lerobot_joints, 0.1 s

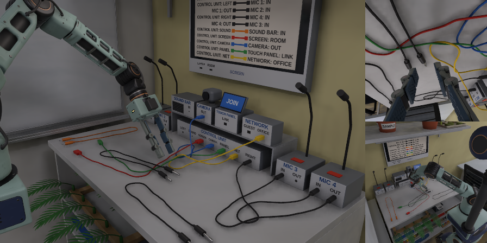R joints -52 55 -38 90 -5 52 110, 553 87 892, 10 -57 -81, 99 16 1, 36. Torso joints 370. Base. Camera -4 -707 1309, 59 74 -32, 78 -62 0
{"j1.pos": -51.8, "j2.pos": 55.4, "j3.pos": -37.6, "j4.pos": 89.5, "j5.pos": -5.1, "j6.pos": 51.9, "j7.pos": 109.7, "grip.pos": 26, "t1.pos": 369.9, "forward.pos": 0.0, "left.pos": 0.0, "turn_left.pos": 0.0}

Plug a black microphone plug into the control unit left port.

{"j1.pos": -51.6, "j2.pos": 56.4, "j3.pos": -36.9, "j4.pos": 94.5, "j5.pos": -6.4, "j6.pos": 43.5, "j7.pos": 107.5, "grip.pos": 17, "t1.pos": 369.8, "forward.pos": 0.0, "left.pos": -0.1, "turn_left.pos": 0.0}
